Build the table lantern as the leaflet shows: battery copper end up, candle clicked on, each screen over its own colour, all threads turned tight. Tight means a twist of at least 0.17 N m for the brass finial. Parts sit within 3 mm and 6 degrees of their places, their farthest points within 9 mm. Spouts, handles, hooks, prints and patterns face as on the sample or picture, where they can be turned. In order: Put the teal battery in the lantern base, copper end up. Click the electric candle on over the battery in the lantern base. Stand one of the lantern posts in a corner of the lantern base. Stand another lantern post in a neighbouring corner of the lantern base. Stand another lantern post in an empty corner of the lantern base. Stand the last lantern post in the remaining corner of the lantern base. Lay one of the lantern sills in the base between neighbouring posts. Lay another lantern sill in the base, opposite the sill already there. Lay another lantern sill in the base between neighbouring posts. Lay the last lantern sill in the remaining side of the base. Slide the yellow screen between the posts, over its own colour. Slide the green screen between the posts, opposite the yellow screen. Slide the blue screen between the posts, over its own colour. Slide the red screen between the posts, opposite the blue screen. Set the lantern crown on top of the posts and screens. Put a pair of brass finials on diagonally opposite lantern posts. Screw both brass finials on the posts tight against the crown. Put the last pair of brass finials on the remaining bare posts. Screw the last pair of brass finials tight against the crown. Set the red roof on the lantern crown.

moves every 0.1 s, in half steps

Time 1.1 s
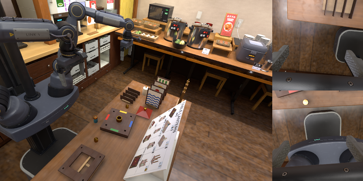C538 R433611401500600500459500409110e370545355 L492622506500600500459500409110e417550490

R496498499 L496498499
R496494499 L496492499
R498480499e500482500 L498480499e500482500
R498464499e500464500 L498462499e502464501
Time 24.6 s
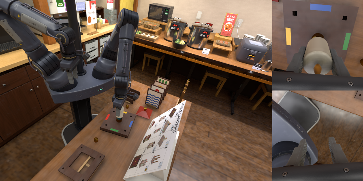C538 R429619411501600500495500400042e356531421 L492669407500600501474501403045e493545450

L499508502
L499510502
L499516502
L499522502
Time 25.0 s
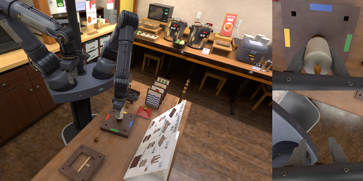C538 R429619411501600500495500400042e356531421 L492672407500600501474501403045e493546448

L499526502
L498526501
L499526502e509518484
L499528502
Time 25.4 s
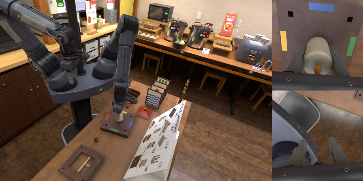C538 R429619411501600500495500400042e356531421 L492678407500600501474501403045e494550444

L499526502
L499526502
L499524502
L499528502
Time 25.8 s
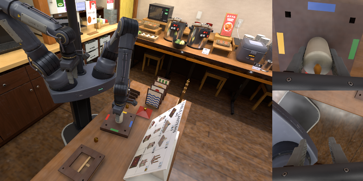C538 R429618411501600500495500400042e357531420 L492681407500600500474500403045e494552441

L499530502
hold
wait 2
L501522502
L499512502
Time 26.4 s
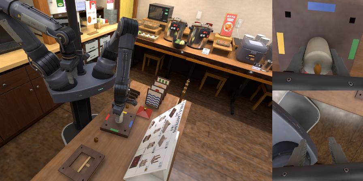C538 R429619411501600500495500400042e357531420 L492681407500600500474500403045e495552441

L499504502
L499498502
L499496502
hold
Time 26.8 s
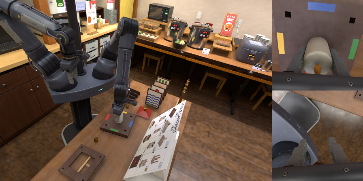C538 R429618410501600500495500400042e356532421 L492681407500600500474500403045e494552442

hold
L499498502500500500519
hold
hold
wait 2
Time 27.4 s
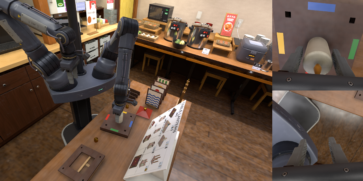C538 R429618411501600500495500400042e356531421 L492681407500600500474500403063e494552442

L499494502
L499480502
L499464502
L499448502
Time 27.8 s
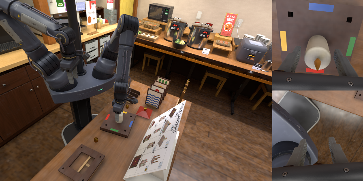C538 R429618411501600500495500400042e356531421 L492675407500600500474500403064e494549444

L501440502500500500467
L507448504
L520456510500502500500
L545460517500504500500
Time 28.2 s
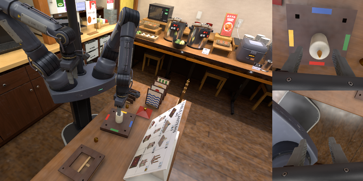C538 R429619411501600500495500400042e356531421 L495665408500600500473500404050e495543453

L568456524500504500500
L583454528500504500500
L589454532500506500500
L591454532500506500500
